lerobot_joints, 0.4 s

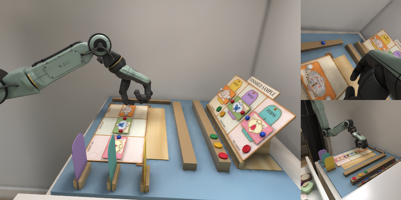R joints -1 8 110 -4 -79 -5, 622 5 69, 3 -11 -99, 100 6 3, 7, tips 22 38 128, 24 74 131, 8 52 89, -13 48 80. Torso joints 616. Camera 440 -684 378, 30 88 -37, 95 -31 4
{"j1.pos": -0.6, "j2.pos": 7.7, "j3.pos": 109.7, "j4.pos": -3.5, "j5.pos": -78.5, "j6.pos": -5.4, "grip.pos": 6, "thumb_x.pos": 21.9, "thumb_y.pos": 37.5, "thumb_z.pos": 128.3, "index_x.pos": 23.6, "index_y.pos": 74.5, "index_z.pos": 130.8, "middle_x.pos": 7.6, "middle_y.pos": 52.2, "middle_z.pos": 89.2, "ring_x.pos": -13.3, "ring_y.pos": 48.1, "ring_z.pos": 79.7, "t1.pos": 616.3}

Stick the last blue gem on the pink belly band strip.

{"j1.pos": -11.5, "j2.pos": 15.4, "j3.pos": 98.8, "j4.pos": -12.9, "j5.pos": -76.2, "j6.pos": 1.9, "grip.pos": 6, "thumb_x.pos": 22.0, "thumb_y.pos": 37.1, "thumb_z.pos": 128.4, "index_x.pos": 23.4, "index_y.pos": 74.2, "index_z.pos": 130.7, "middle_x.pos": 7.9, "middle_y.pos": 52.4, "middle_z.pos": 88.9, "ring_x.pos": -13.2, "ring_y.pos": 48.1, "ring_z.pos": 79.8, "t1.pos": 616.3}
